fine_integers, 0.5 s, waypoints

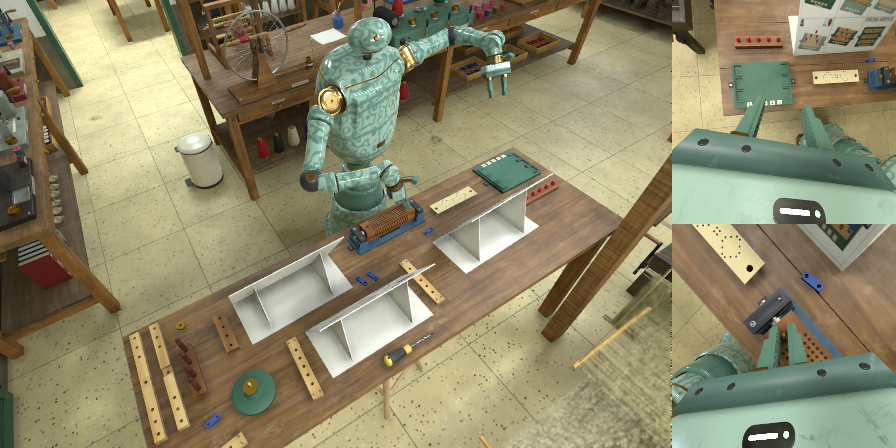R 453 -175 106, 30 33 -89, 72 -69 -2, 11. L 460 395 363, 50 -28 -82, -50 -86 -1, 50. Base. Camera 1115 -1138 1279, -51 43 -74, 70 72 -6
45339,-17502,10607,-26486,-11306,-6148,1149,46006,39514,36254,27650,-7487,8680,5032,0,0,0

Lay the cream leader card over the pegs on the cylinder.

46316,-17505,13053,-27310,-10100,-5818,2087,45991,39538,36266,27655,-7422,8792,5033,7,28,0
